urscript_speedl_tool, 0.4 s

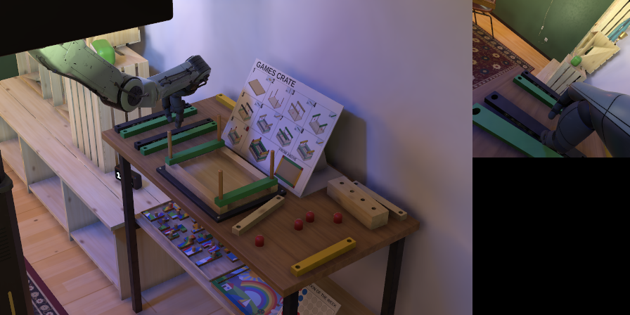R -206 1230 2256, 0 100 0, -58 0 82, 15, tips 19 32 148, 20 80 150, 8 53 90, -13 48 80. Base. Camera 1289, 0 52 85, 100 0 0

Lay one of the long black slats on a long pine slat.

speedl(in_tool([0.003, 0.006, 0.019, -0.20, 0.00, 0.00]), a=5)
rq_move(221)
set_thumb([0.000, 0.000, 0.000])
set_index([0.000, 0.000, 0.000])
set_middle([0.000, 0.000, 0.000])
set_ring([0.000, 0.000, 0.000])
set_base([0.000, 0.000, 0.000])
